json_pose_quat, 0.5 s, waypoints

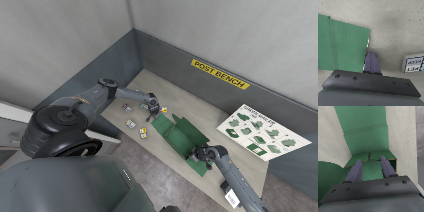R 388 -125 89, 1 1 -100, -100 -4 -1, 53. L 368 298 13, 0 1 -100, -6 100 0, 0. Base. Camera 199 45 942, 26 30 -92, 76 -65 0
{"right": {"position": [0.388, -0.125, 0.089], "rotation": [0.006, -0.722, 0.692, 0.001], "gripper": 0.053}, "left": {"position": [0.368, 0.298, 0.013], "rotation": [0.002, -0.030, 1.000, 0.002], "gripper": 0.000}, "base": [0.000, 0.000, 0.000]}

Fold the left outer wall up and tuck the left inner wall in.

{"right": {"position": [0.380, -0.127, 0.076], "rotation": [0.002, -0.722, 0.692, 0.001], "gripper": 0.054}, "left": {"position": [0.367, 0.281, 0.016]}}
